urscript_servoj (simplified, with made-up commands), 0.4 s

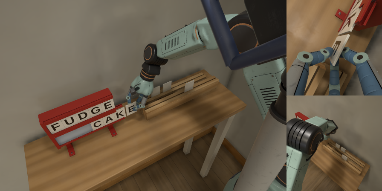R joints -30 28 96 32 48 -6, 406 372 99, -13 44 -89, 97 25 -2, 0, tips 0 -10 147, 6 4 146, -5 4 146. Torso joints 283. Base. Camera -154 444 765, 67 -14 -73, -25 -97 -5
servoj([-0.5271, 0.4893, 1.6695, 0.5553, 0.8381, -0.1005])
rq_move(255)
set_thumb([0.000, -0.010, 0.147])
set_index([0.006, 0.004, 0.146])
set_middle([-0.005, 0.004, 0.146])
set_torso([0.283])
set_base([0.000, 0.000, 0.0000])

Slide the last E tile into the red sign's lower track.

servoj([-0.5512, 0.4968, 1.6580, 0.5519, 0.8269, -0.0674])
rq_move(245)
set_thumb([0.000, 0.007, 0.137])
set_index([-0.008, -0.009, 0.135])
set_middle([0.009, -0.010, 0.134])
set_base([0.000, 0.000, 0.0002])
